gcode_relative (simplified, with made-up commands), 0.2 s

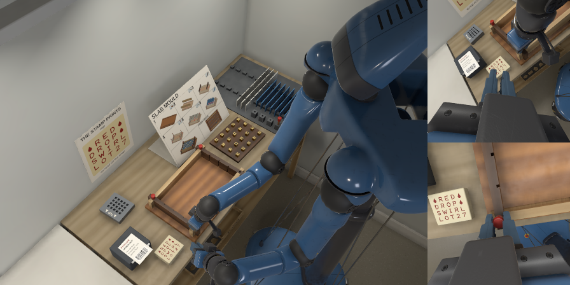R 503 59 91, 25 -16 -95, -58 -82 -2, 18. L 488 222 242, 44 -65 -62, -88 -18 -45, 10. Base. Camera 436 804 1580, 0 -62 -79, -100 -2 2

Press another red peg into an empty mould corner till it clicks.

T1 G91 G1 X-0.4 Y0.2 Z-5.3 A0.0 B0.0 C0.0 S0.2
